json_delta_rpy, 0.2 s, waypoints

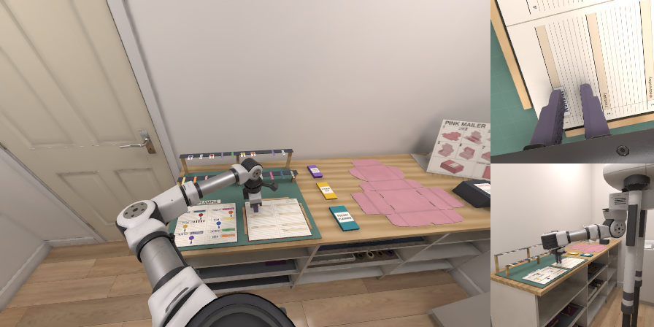R 700 -83 873, -4 -10 -99, -100 -2 4, 19. Base. Camera 256 -6 1485, 78 -5 -63, -7 -100 0

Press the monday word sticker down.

{"arm": {"position": {"x": 19.1, "y": 21.0, "z": 20.0}, "rotation": {"roll": -1.1, "pitch": -0.3, "yaw": 11.0}}, "base": {"forward": -0.1, "left": -0.2, "turn_left": 0.0}}
